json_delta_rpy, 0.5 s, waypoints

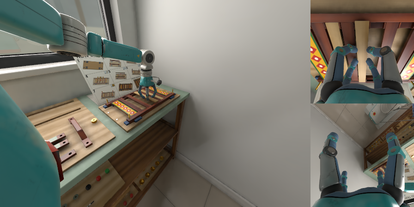R 444 -61 394, 0 0 -100, 0 100 0, 126, tips 0 -73 123, 72 0 123, 0 72 123, -72 0 123. L 516 454 42, 0 -2 -100, -70 -71 1, 32, tips 0 22 122, 23 0 122, 0 -23 123, -22 0 123. Base. Head 42 32. Camera 143 60 331, 63 57 -53, 67 -74 0

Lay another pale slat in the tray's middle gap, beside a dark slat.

{"right": {"position": {"x": -0.1, "y": 0.1, "z": 0.1}}, "left": {"position": {"x": -1.2, "y": 2.4, "z": -1.7}, "rotation": {"roll": -0.1, "pitch": 0.2, "yaw": 0.0}, "grip": 0.13, "thumb": {"thumb_x": 0.0, "thumb_y": -9.2, "thumb_z": -3.9}, "index": {"index_x": -14.0, "index_y": -2.0, "index_z": -5.9}, "middle": {"middle_x": 2.0, "middle_y": 14.0, "middle_z": -5.7}, "ring": {"ring_x": 14.8, "ring_y": -2.0, "ring_z": -6.8}}, "base": {"forward": 0.2, "left": 0.0, "turn_left": 0.0}}
